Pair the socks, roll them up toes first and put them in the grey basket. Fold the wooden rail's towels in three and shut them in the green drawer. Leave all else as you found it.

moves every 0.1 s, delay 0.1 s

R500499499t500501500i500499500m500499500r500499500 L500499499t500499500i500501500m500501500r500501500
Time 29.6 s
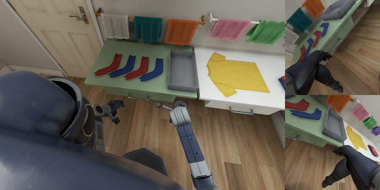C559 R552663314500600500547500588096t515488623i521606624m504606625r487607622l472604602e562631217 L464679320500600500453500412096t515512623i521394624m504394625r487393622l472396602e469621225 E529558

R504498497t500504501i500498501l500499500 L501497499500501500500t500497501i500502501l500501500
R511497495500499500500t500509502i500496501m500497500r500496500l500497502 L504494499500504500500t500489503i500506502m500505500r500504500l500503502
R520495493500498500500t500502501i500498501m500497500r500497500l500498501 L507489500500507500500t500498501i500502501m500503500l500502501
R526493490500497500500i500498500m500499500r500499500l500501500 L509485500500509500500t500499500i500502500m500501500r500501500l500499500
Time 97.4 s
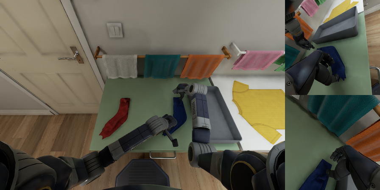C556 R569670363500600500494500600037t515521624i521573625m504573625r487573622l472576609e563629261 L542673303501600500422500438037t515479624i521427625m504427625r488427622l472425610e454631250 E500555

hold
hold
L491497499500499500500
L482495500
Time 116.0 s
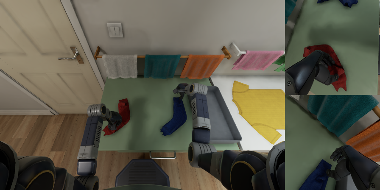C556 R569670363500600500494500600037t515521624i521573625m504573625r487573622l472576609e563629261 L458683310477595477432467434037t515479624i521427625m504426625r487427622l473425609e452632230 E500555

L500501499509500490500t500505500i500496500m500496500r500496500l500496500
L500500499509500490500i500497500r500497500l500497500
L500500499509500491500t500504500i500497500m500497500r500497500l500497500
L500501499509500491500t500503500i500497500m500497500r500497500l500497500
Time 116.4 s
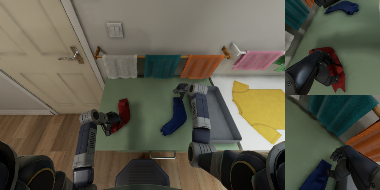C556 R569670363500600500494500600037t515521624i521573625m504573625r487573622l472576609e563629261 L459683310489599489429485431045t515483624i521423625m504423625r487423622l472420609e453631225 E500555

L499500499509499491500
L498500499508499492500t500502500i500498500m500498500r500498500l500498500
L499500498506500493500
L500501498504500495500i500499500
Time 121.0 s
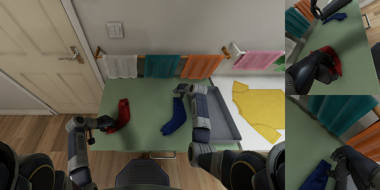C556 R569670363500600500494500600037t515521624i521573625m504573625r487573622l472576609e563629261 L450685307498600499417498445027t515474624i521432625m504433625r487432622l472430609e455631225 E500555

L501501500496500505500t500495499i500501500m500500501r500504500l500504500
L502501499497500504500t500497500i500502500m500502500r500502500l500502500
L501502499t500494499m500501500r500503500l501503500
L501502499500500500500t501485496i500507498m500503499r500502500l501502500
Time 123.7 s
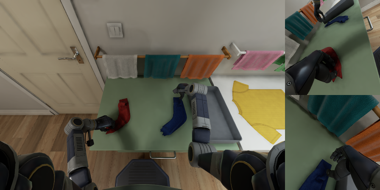C556 R569670363500600500494500600037t515521624i521573625m504573625r487573622l472576609e563629261 L451685307505600504417507445013t515467623i521438625m504438624r487441622l472440609e455631225 E500555

Lt502479492i499511497m500505499
Lt501485494r500501500l500501500
L499502499t499509504i501495502m500496503
L499503499t500504502i500499500m500497502r500501500
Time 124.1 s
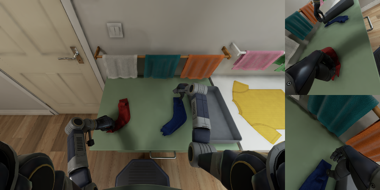C556 R569670363500600500494500600037t515521624i521573625m504573625r487573622l472576609e563629261 L451686307505600504417506445000t516454619i520443624m504443623r487442622l472440609e455631225 E500555

Lt500500501i500502500m500499502r500502500l500501500
Lt500498500i500501500l500502500
Lt500501501i500499501m500498502
Lt500501500i500499500m500499501r500502500
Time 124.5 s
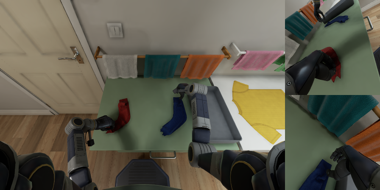C556 R569670363500600500494500600037t515521624i521573625m504573625r487573622l472576609e563629261 L451686307506600504417507445000t516457621i521444624m504443623r487444622l472441609e455631225 E500555

L500503499t500502501m500498502l500501500
L500504499t500497499i500501500m500499501
L500504499t501492497i500504499m500500501
L500503499t502484493i500508497m500502500
L500503499t502483493i500509497m500503500
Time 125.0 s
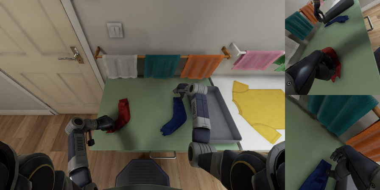C556 R569670363500600500494500600037t515521624i521573625m504573625r487573622l472576609e563629261 L452686308505600504417507445000t516455621i521445624m504445622r487445622l472443609e455631225 E500555

L500503499t503479489i499512495m500504499
L501503499t504478488i499514494m500505499r500501500l500501500
Lt504478488i499515494l500502500
hold
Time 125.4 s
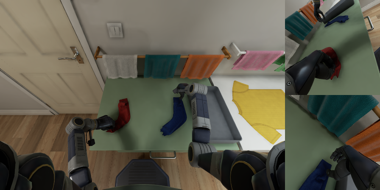C556 R569670363500600500494500600037t515521624i521573625m504573625r487573622l472576609e563629261 L452686308505600504417507445000t515451620i521445624m504447622r487446621l472444609e455631225 E500555

Lt505479488m501505499r500501500
Lt505478487i498516493l500501500
Lr500501500
Lm500505498
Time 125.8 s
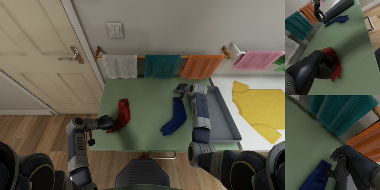C556 R569670363500600500494500600037t515521624i521573625m504573625r487573622l472576609e563629261 L452686308505600504417507445000t514450620i519444624m505447623r487447621l472445609e455631225 E500555

Lm500505498r500501500l500501500
hold
L500500500500500500500t501506505i504503501m500500503r500504500l501505500
Lr500504500
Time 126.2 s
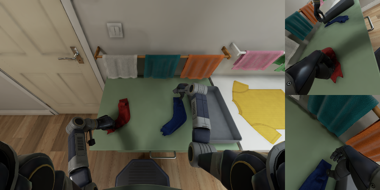C556 R569670363500600500494500600037t515521624i521573625m504573625r487573622l472576609e563629261 L452686308505600504417507445000t514452621i518443625m504448623r487449621l472447610e455631225 E500555

L500501499t501504503i503505500m500501502r500504500
Lt500499501i501507499m500503501
Lt500498500i500507499m500503501
L499502497i499508498m500504501
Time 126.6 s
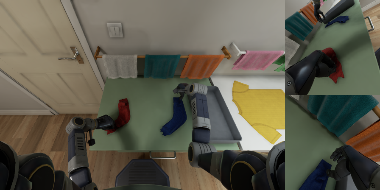C556 R569670363500600500494500600037t515521624i521573625m504573625r487573622l472576609e563629261 L452685308506600504417507445000t515455625i522446627m504450625r487453621l473451609e455631225 E500555

L498503495499498500500t501487495i498511496m500504498
L498503493499496501500t503472488i498518492m501507496
L498503490498494501500t505461479i497524488m501510494
L498502488498493501500
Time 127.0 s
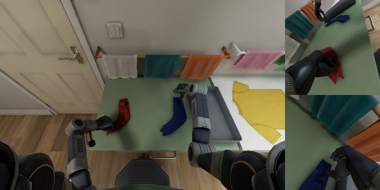C556 R569670363500600500494500600037t515521624i521573625m504573625r487573622l472576609e563629261 L452685306505600504419506442000t514454625i517446626m505452625r487453621l473451609e456631223 E500555

L498502486498492501500
L498503486498491502500
L498503486498491502500
L498503485498491502500
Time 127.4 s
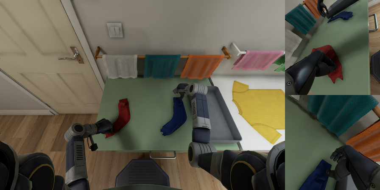C556 R569670363500600500494500600037t515521624i521573625m504573625r487573622l472576609e563629261 L451685302502600502427503432000t515451624i522447626m505452625r487453621l473451609e457629216 E500555

L499503485498491502500
L499503485498492501500
L499503485498492501500
L499503484499491501500
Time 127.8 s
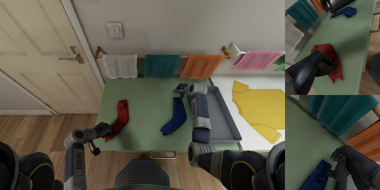C556 R569670363500600500494500600037t515521624i521573625m504573625r487573622l472576609e563629261 L451685296500600501436501423000t515451624i522447626m505452625r487453621l473451609e459626208 E500555

L499503484499491500500
L498503484499492500500
L498503484499492500500
L499503484499492500500
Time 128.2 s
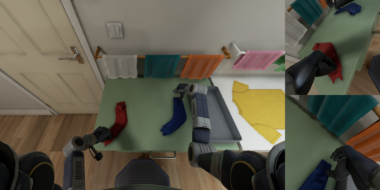C556 R569670363500600500494500600037t515521624i521573625m504573625r487573622l472576609e563629261 L450685290500600500447500415000t515451624i522447626m505452625r487453621l473451609e461622201 E500555

L499503485500492500500
L499503484500492500500
L499503484499491501500
L500503484499492501500
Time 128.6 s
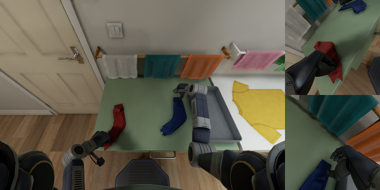C556 R569670363500600500494500600037t515521624i521573625m504573625r487573622l472576609e563629261 L450685284500600500459500409000t515451624i522447626m505452625r487453621l473451609e466616193 E500555

L500502485499492500500
L499503487499493500500
L499503489500495500500
L500503491500497500500
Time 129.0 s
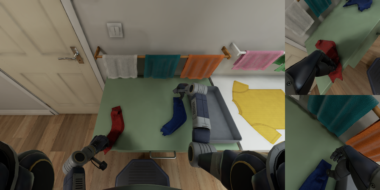C556 R569670363500600500494500600037t515521624i521573625m504573625r487573622l472576609e563629261 L450685280500600500468500405000t515451624i522447626m505452625r487453621l473451609e469612190 E500555

hold
hold
hold
hold
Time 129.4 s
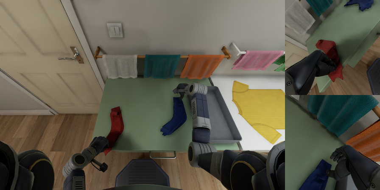C556 R569670364500600500494500600037t515521624i521573625m504573625r487573622l472576609e563629261 L450685279500600501470501405000t515451624i522447626m505452625r487453621l473451609e470611188 E500555

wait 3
L500503497499499500500
L499502496
L499502495499498500500
L500503495498497500500
L500503494498496500500
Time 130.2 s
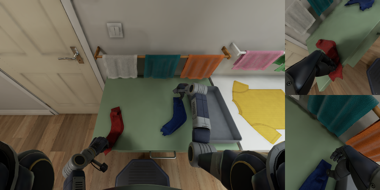C556 R569670363500600500494500600037t515521624i521573625m504573625r487573622l472576609e563629261 L450685278500600500472500404000t515451624i522447626m505451625r487453621l473451609e471610188 E500555

L500502493499496501500
L500502494499497501500
L499503495498497500500e499498497
L499503496
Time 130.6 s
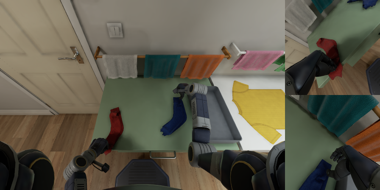C556 R569670363500600500494500600037t515521624i521573625m504573625r487573622l472576609e563629261 L450685276499600499477499403000t515451624i522447626m505451625r487453621l473451609e473609187 E500555

hold
hold
hold
L499498494499500501500t505466481i496521490
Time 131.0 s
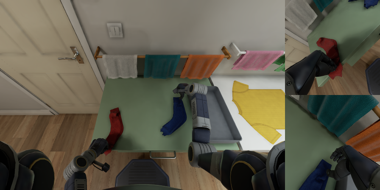C556 R569670363500600500494500600037t515521624i521573625m504573625r487573622l472576609e563629261 L450685276500600498479498402000t515451624i522447626m505451625r487453621l473451609e472608187 E500555

L498494491498500501500t504475487i497519492m500507496r500499500l499499500e498494494
L498493492t501497497i498505497m499497499r500492500l499493500e497495494
L498495493499500500500t500506500i499502499m499497500r500495500l500496500e499495495
L498497493500500500500t501514500i500493499m500489501r500492500l500490500
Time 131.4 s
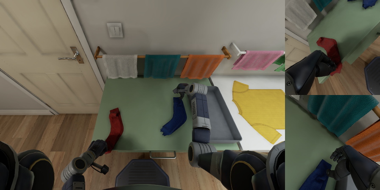C556 R569670363500600500494500600037t515521624i521573625m504573625r487573622l472576609e563629261 L449683273499600496479496402000t515453624i522446626m504450625r487449621l472447609e472606185 E500555

L498499493t500508501i499499499m500496501r500497500l500496500
L499500493501500500500t500513501i499491500m500490500r500489500l500494500
L499499494502500500500t500505501i500497500m500497500r500495500l500496500
L498499494t500510500i500491500m500490500r500491500l500493500
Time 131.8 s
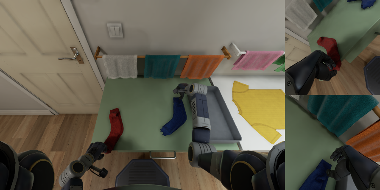C556 R569670363500600500494500600037t515521624i521573625m504573625r487573622l472576609e563629261 L449683270499600497479497402012t515467625i521439626m504440625r487439621l472440609e471603182 E500555

L498500494502500500500t500502500i500498500m500498500r500498500l500495500
L499500495t500509500i500491500m500491500r500491500l501491500
L499500495501500499500t500502500i500498500m500498500r500497500l500496500
L499499495502500499500t500509500i500492500m500491500r500491500l500490500
